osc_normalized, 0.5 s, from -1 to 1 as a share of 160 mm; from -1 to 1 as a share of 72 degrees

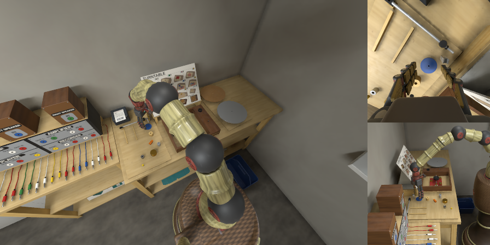R 718 178 69, -1 0 -100, 66 -75 -1, 72. Base. Camera 50 165 899, 54 -24 -81, -41 -91 1

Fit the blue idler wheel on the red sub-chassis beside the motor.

[-0.003, 0.002, -0.071, 0.000, 0.000, 0.000, -0.09, 0.000, 0.000, 0.000]
